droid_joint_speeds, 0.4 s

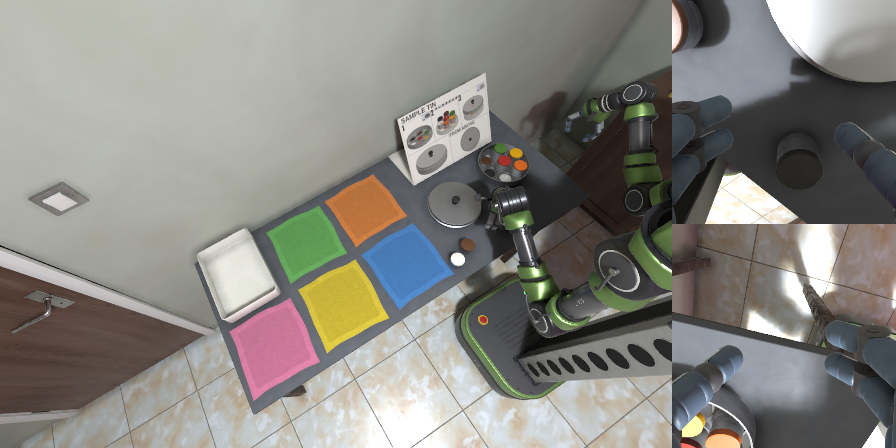R joints 28 12 108 29 -92 139, 525 -400 912, 0 0 -100, -93 -37 0, 53, tips 0 -36 145, 12 35 147, -12 34 147. L joints -14 -9 126 20 -81 152, 424 98 877, 0 -1 -100, 71 -71 1, 66, tips 0 42 145, 12 -41 147, -12 -41 147. Torso joints 614. Base. Camera 144 771 1980, 44 -14 -89, -48 -87 -10

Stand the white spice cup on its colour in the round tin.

[0.00, 0.00, 0.00, 0.00, 0.00, 0.00, 0.58, 0.000, 0.000, 0.000, 0.000, 0.000, 0.000, 0.000, 0.000, 0.000, 0.61, -0.28, 0.19, 0.18, -0.01, -0.34, 0.47, 0.000, 0.000, 0.000, 0.000, 0.000, 0.000, 0.000, 0.000, 0.000, 0.000, 0.000, 0.000, 0.000]
